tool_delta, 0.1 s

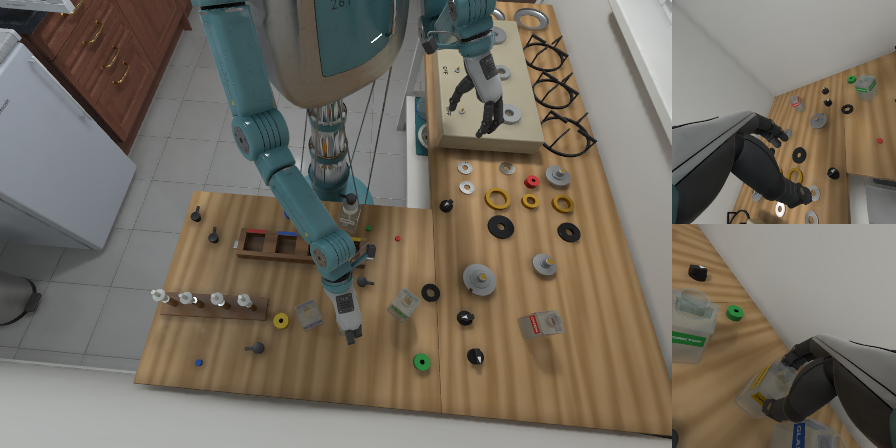R 34 802 130, 0 100 0, 21 0 -98, 47, tips 16 17 124, 24 78 125, 7 78 125. L 298 559 526, 0 100 0, -60 0 80, 74, tips 15 -2 125, 24 -91 126, 6 -91 125. Base. Camera 893, 1 90 43, 100 -1 0

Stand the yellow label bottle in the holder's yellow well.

R500499483500500499485t501526494i499485498m499485496 L500500500500500500501t500500500i500500500m501500500
